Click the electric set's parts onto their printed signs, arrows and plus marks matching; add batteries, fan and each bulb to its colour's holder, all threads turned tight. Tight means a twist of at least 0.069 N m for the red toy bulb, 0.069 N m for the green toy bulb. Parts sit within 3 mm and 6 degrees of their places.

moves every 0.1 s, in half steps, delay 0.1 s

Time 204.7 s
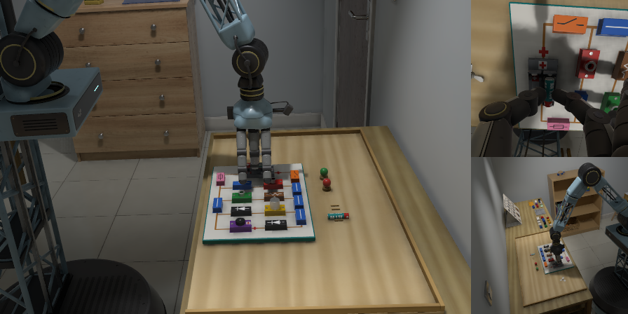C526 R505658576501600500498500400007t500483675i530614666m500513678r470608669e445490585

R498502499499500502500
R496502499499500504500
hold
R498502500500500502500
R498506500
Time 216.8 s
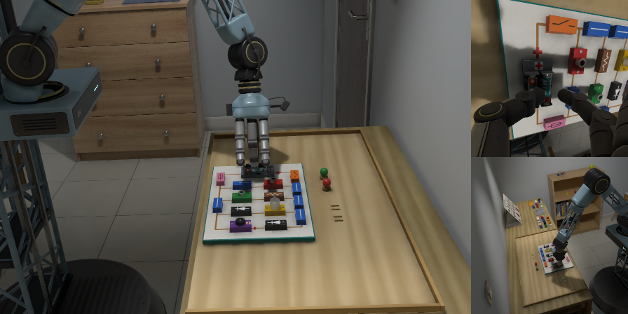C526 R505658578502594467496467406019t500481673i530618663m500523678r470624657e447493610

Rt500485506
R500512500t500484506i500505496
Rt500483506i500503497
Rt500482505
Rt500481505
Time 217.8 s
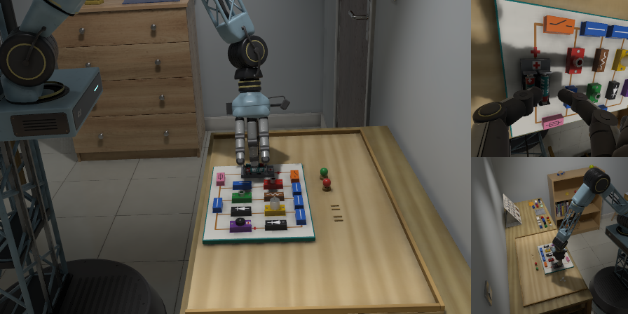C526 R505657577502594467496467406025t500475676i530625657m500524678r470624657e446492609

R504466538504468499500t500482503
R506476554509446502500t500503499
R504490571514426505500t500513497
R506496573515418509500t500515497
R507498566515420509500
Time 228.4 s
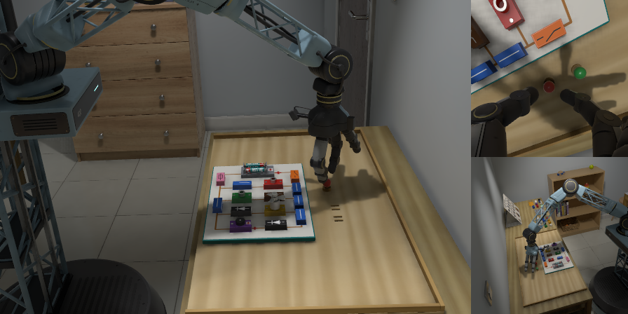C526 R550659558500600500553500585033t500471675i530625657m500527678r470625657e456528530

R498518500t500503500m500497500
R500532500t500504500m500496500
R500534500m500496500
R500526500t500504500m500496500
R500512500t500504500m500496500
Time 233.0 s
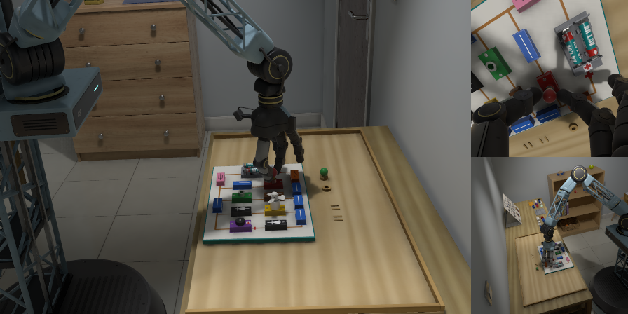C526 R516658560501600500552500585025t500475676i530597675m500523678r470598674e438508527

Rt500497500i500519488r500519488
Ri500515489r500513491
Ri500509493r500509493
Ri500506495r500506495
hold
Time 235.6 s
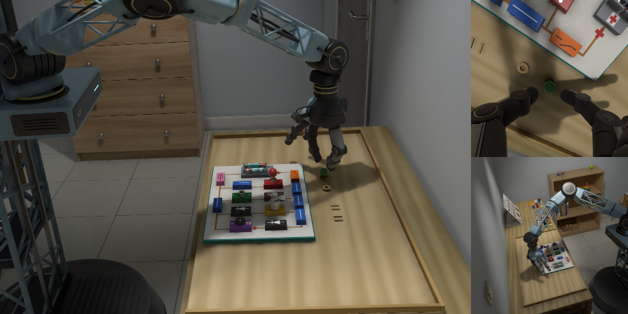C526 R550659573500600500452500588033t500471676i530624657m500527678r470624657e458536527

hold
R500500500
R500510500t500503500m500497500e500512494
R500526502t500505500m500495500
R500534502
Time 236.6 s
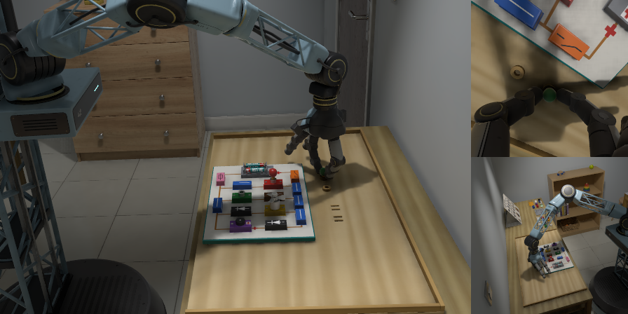C526 R550666573500600500453500588018t500478676i530624657m500520678r470624657e460540527

Rt500503498i500497503m500493497r500497503
Rt500506497i500493505m500489495r500493506
R500498500i500493506m500489496r500493506
Rt500507498i500492506r500492506
R500484500i500492506r500492506
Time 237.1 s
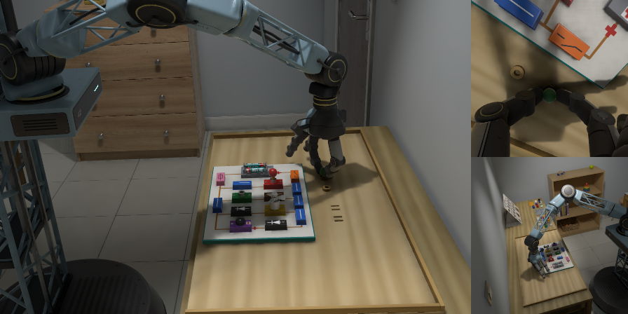C526 R550666573501600500453500588016t500479675i530619661m500518677r470619662e460540527

R500462500i500492505r500492506
R488436495i500492505r500492505
R472416487i500492505r500492505e456446482
R448416472i500492505r500492505
R419436459i500492504r500492505
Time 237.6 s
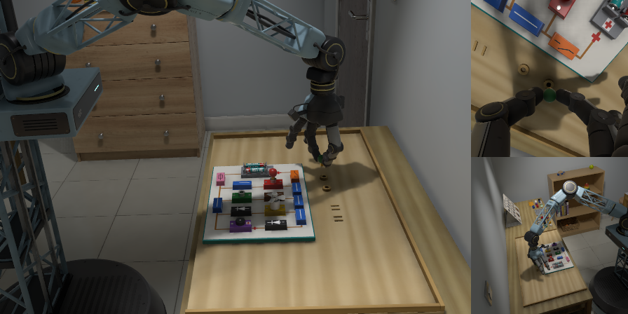C526 R547653572501600500453501588016t500479675i530607669m500519677r470607670e454532526

R401462451i500492504r500493504
R393482445i500493504r500496502e413450452
R393496443
R391500443i500497502r500498501
R391502445
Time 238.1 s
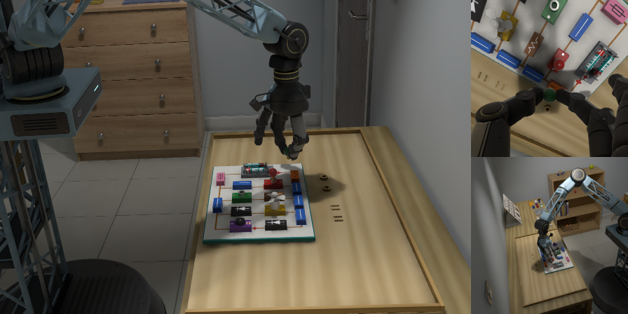C526 R523644559502600499453501588016t500479675i530596676m500519677r470598675e432515515

R394506447e414468468
R405520452e430484468
R427538463
R458548480
R483548492
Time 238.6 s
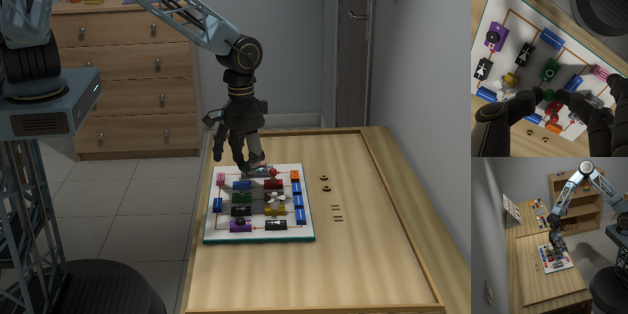C526 R497648545501600500453501588016t500479675i530595677m500519677r470597676e413508507

R496534499
R500516500
hold
hold
R500500500500498500500
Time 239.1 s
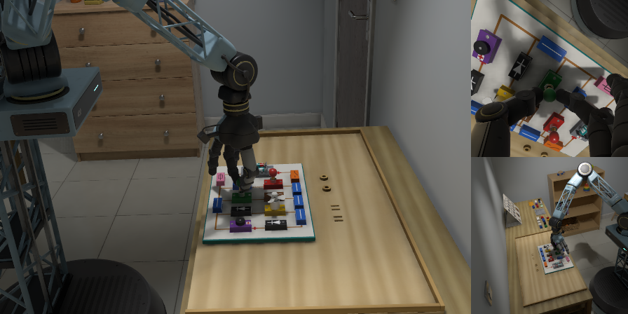C526 R495656544501600500453501588016t500479675i530595677m500519677r470597676e415511506

hold
hold
R500500498
R497500497
R497502497
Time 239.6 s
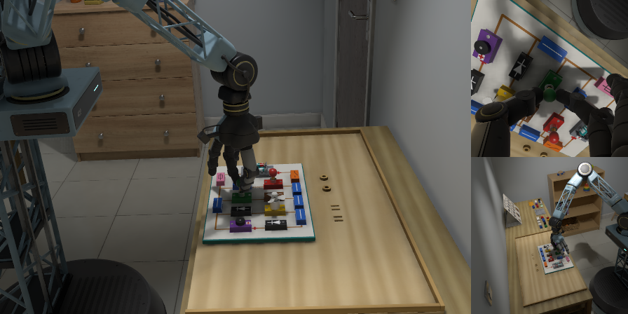C526 R495656544501600500452501588016t500479675i530595677m500519677r470597676e415511506

R500504500
R500506500
R500506500
R500506500
R500506500
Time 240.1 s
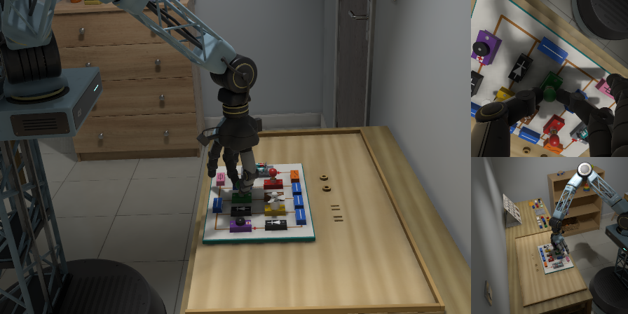C526 R495657544501600500452501588016t500479675i530595677m500519677r470597676e415512506

R502504501
R502504501
R502504501
hold
R500500500
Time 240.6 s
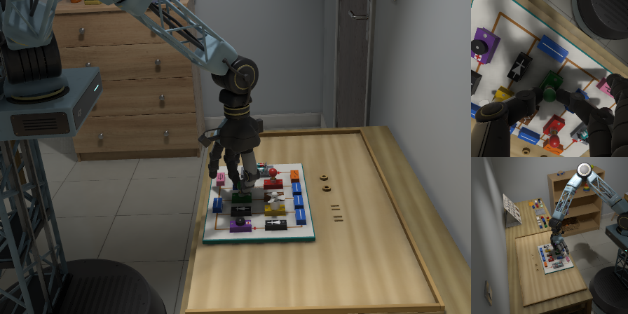C526 R495658544501600500452501588016t500479675i530595677m500518677r470597676e416512506

hold
Rt500505498m500492497
Rt500502499m500497499
Rt500499500m500501500
hold
Rt500499500m500501500
Rt500499500
Rt500497500m500503500
Rt500496500m500504500
Ri500504498m500503500r500503498
Rt500497500i500516491m500502500r500515491
Ri500517491r500520488
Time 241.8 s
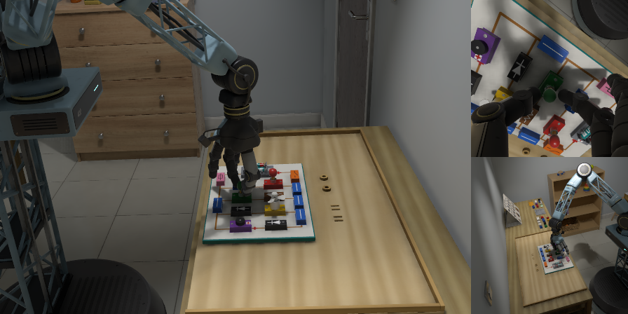C526 R495658544501600500452501588027t500474676i530600674m500524678r470601673e416512506

Ri500516490m500501500r500516490
Ri500514489r500513490
R500498500i500511491r500506495
R500496500i500509493r500508493
R500486500i500505496r500505496
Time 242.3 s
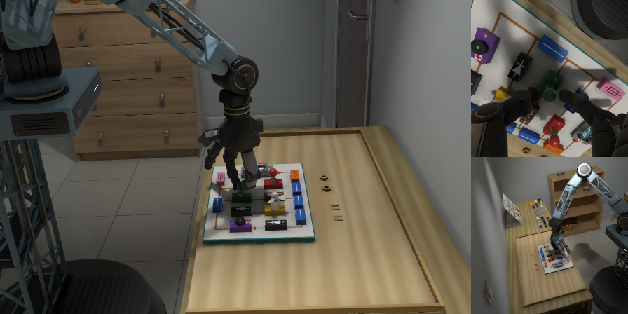C526 R495658544501600500452501588029t500473676i530621660m500525678r470620661e416512506

R500472500r500503497
R498460500e478484502
R498456500i500502498
R500472500r500501499
hold
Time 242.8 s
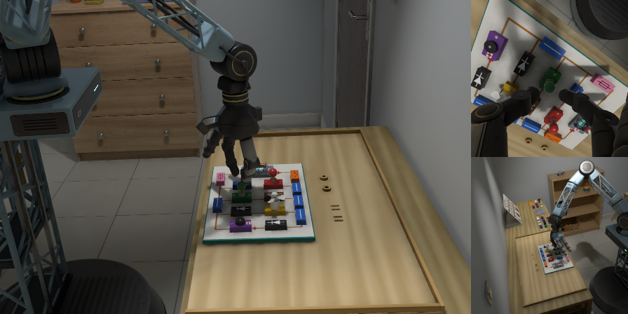C526 R495648544501600500452501588029t500473676i530622659m500525678r470624657e412508507

R500500500
hold
hold
hold
Rt500496501i500502498m500504501r500499501
Rt500481506i500494505m500519505r500491507
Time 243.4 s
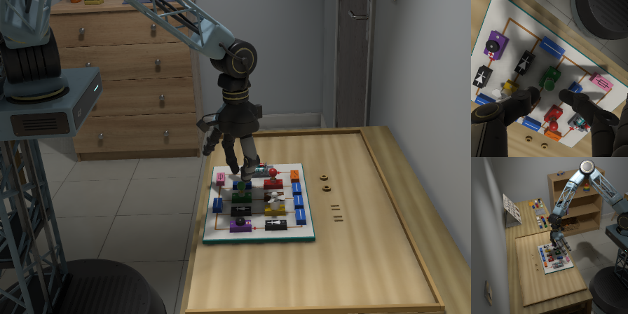C526 R495648544501600500452501588029t500473676i530622659m500525678r470624657e412508507

Rt500458507i500485511m500542506r500479515
Rt500444500i500475515m500550501r500471518
Rt500456496i500481511m500545495r500475514
Rt500473494i500491504m500527494
Rt500485495i500501499
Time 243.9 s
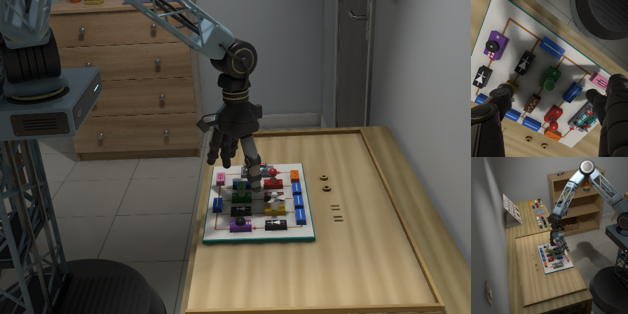C526 R495649544501600500452501588132t500422681i530594678m500577682r470597675e412508507

hold
Ri500506496
R500500500500496500500t500501499i500498498m500497500r500496500
R500500500500490500500t500506500i500494498m500493500r500493500
R500500500500484500500t500509500i500491498m500491500r500491500
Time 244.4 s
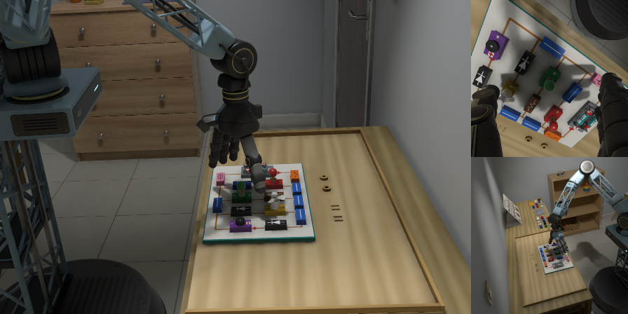C526 R495649544501600500451501587152t500409676i530589681m500589678r470589678e411508507

R500500500500478500500t500510499i500494497m500490499r500490499
R500500500500474500500t500509499i500494498m500490499r500490499
R500500500500472500500t500508499i500492499m500490499r500490499
R500500500500472500500t500507500i500491500m500490500r500490500
R500500500500472500500t500506500i500490500m500490500r500490500e494516485
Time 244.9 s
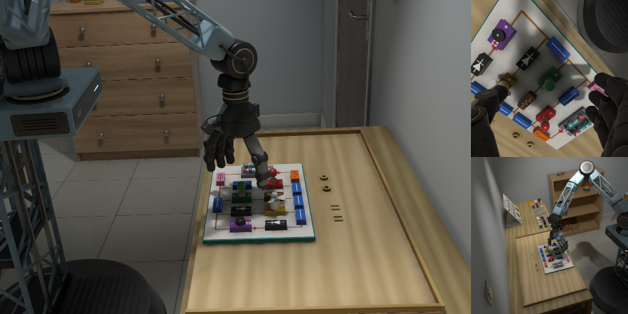C526 R495649544501600500434501575126t500423676i530575678m500572678r470573678e411510504

R500500500500472500500t500507500i500489500m500489500r500489500
R500500500500474500500t500507500i500489500m500489500r500489500
R500498500500474500500t500508499i500489500m500489500r500489500
R500500500500472500500t500509499i500489500m500489500r500489500
R500500500500472500500t500509500i500488500m500489500r500489500
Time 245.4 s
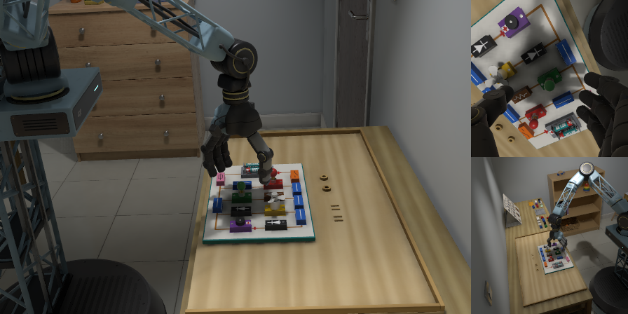C526 R495648544501600500416501554097t500434676i530557678m500554678r470555678e409514501

R500500502500474500500t500510500i500488500m500488500r500488500
R500500502500474500500t500510500i500488500m500488500r500488500e497516486
R500500500500472500500t500510500i500489500m500488500r500488500
R500502498500472500500t500510500i500489500m500489500r500489500
R500504502500474500500t500511500i500489500m500489500r500489500
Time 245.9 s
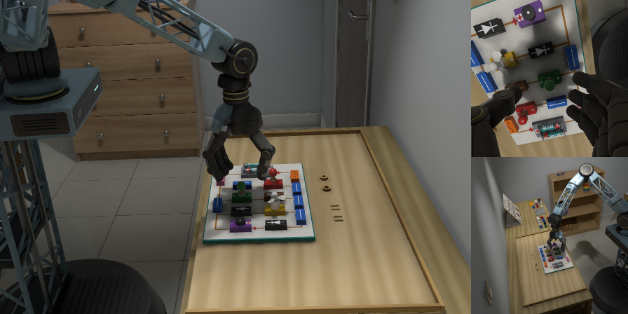C526 R495649544501600500405501533069t500446676i530541678m500539678r470539678e409517498

R500508502500474500500t500511500i500488500m500488500r500488500
R500508500500472500500t500512500i500488500m500489500r500489500
R500508498500472500500t500512500i500489500m500496500r500496500
R500510500500474500500t500512500i500495500m500496500r500496500e498520486
R500510500500476500500t500512500i500496500m500497500r500497500e501520487
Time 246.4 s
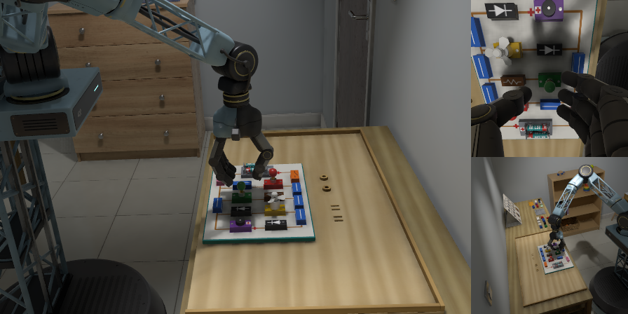C526 R495650544501600500400501507038t500462676i530524678m500523678r470524678e409520496

R498508500500480500500t500512500e502514493
R500506500500488500500t500502500i500497500e501508496
R500504500500494500500t500507498i500495499m500495499r500494499
Rt500502500i500499500m500499500r500499500
Rt500503500
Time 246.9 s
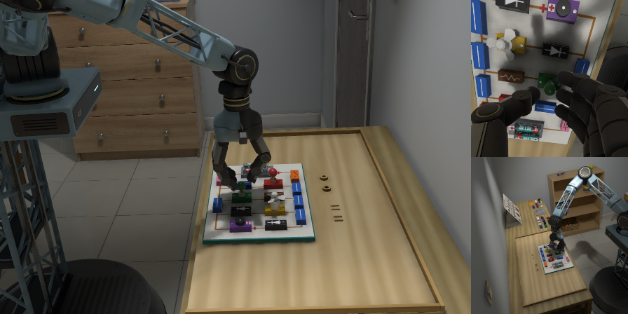C526 R495652544500600500400500492022t500474676i530519678m500520678r470520678e409523494

Rt500509498i500497499m500497499r500497499
R500502502t500502500i500497500m500497500r500497500
R500506502t500504501i500496501m500496501r500496501
R500510500t500502501i500497501m500497501r500497501
R500508500t500503500i500495500m500496500r500496500
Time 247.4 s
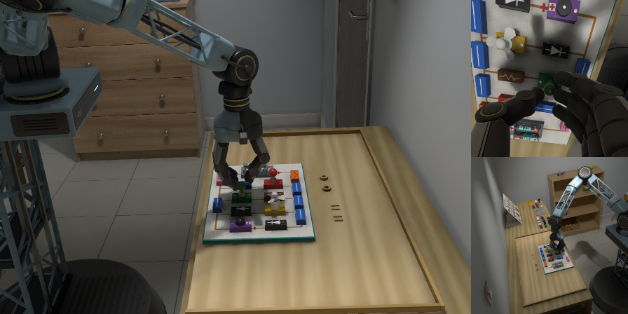C526 R495653544500600500400500492012t500480676i530515678m500516678r470516678e410524494

R500506500t500505500i500494500m500500499r500495500
R500506500i500494500m500501500r500495500
R500506500500514500500t500499500i500495500r500495500
R500506500500540500500t500502499i500498499m500499500r500499499e506490509
R500506500500562500500t500504498i500498498m500497499r500499499
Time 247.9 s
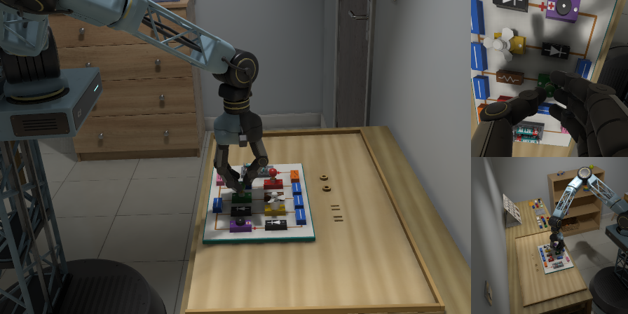C526 R495654544500600500400500496010t500483676i530508678m500517678r470510678e410524494

R500506500500576500500i500499499e511476520
R500508500500584500500
R500508500500588500500t500504499e515472527
R498508500500590500500e515474527
R498510500500590500500e516474529
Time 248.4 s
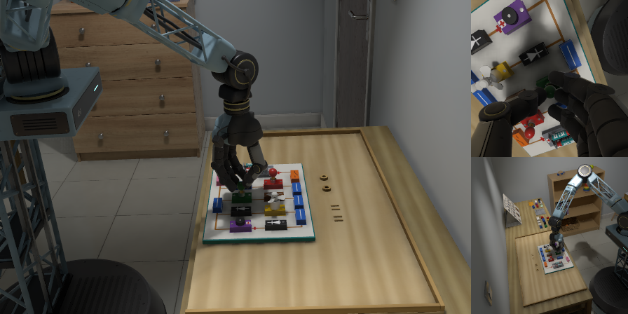C526 R495655544501600500420501560010t500484675i530507677m500517678r470509677e413517500

R498508500500590500500e517472533
R498508500500590500500
R500508500500590500500
R498508500500592502500
R498508500500594502500e520476536
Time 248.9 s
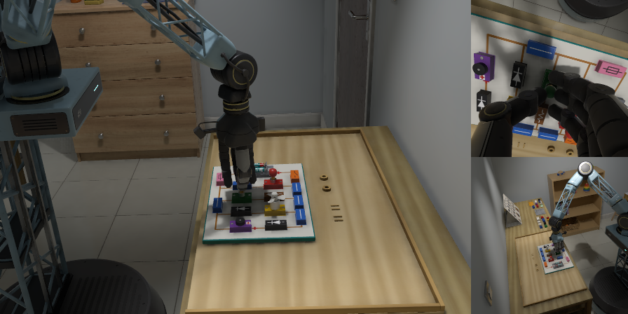C526 R495655544501600500490501600010t500484675i530507677m500518678r470509677e416508509

R500508502500594500500e520476536
R500508502500596500500e521474542
R500508502500598500500e522474546
R500508502500598500500e522476546
R500508502500598500500
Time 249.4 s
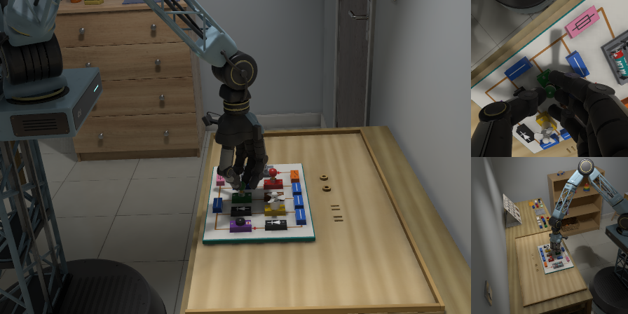C526 R495655544501600500570500571011t500484675i530507677m500518678r470509677e420500521

R500508500500598500500
R500508500500600500500
R500508502500604500500e524482546
R500508502500606500500
R500508500500606500500
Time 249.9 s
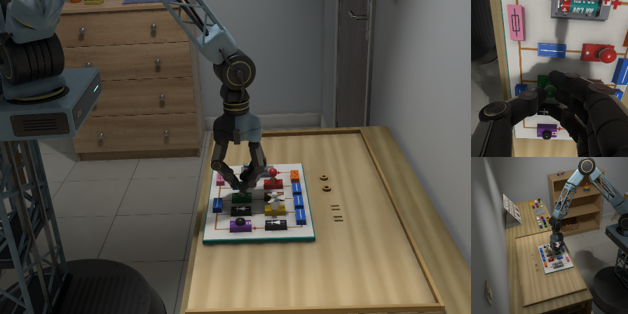C526 R495655544501600500599499487011t500484675i530507677m500518678r470509677e426494534

R500508500500606500500
R502508500500606500500m500494499
R502508500500608500500e524492547
R500508500500612500500e522494548
R500508500500616500500e525494551
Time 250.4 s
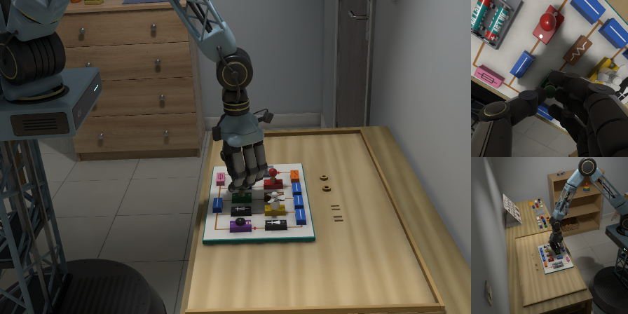C526 R495655544501600500545500411010t500484675i530507677m500517678r470509677e431490547

R500508500500616500500e526496553
R500508500500616500500e526498553
R500508500500616502500e526500553
R500508500500616502500e528502553
R500508500498618500500e526504553
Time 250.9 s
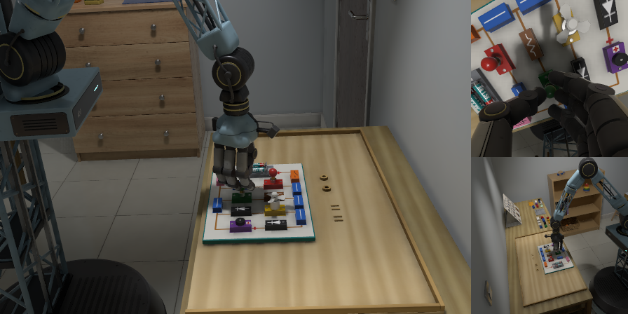C526 R496655544501600501435501424010t500483675i530507677m500517678r470509677e437488564

R500508500498618500500
R500508500500616500500
R500508500500616502500
R500508500500600502500
R500508500500572500500e516508529
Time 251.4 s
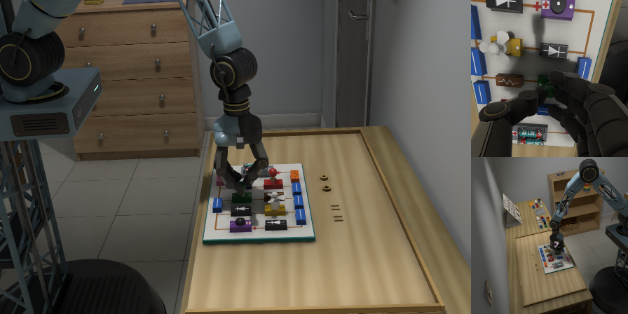C526 R496655544501600500401501510011t500483675i530507677m500518678r470509677e441488575

R498506500500552500500e511506520
R498506500500546500500
R498508500499544502500e525514549
R498508500499542502500e533522574
R499508502500540500500e536528584
